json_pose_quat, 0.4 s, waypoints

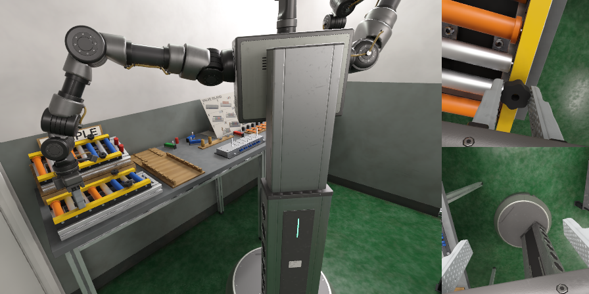R 318 -284 423, 0 0 -100, -62 -78 0, 110. L -131 739 99, 0 0 -100, -72 -69 0, 31. Base. Camera -768 235 525, 93 1 -38, -2 -100 -7
{"right": {"position": [0.318, -0.284, 0.423], "rotation": [0.000, -0.945, 0.328, 0.000], "gripper": 0.110}, "left": {"position": [-0.131, 0.739, 0.099], "rotation": [0.000, 0.920, -0.393, 0.001], "gripper": 0.031}, "base": [0.000, 0.000, 0.000]}

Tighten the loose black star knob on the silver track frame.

{"left": {"position": [-0.131, 0.739, 0.100], "rotation": [0.000, 0.984, -0.176, 0.000], "gripper": 0.046}}
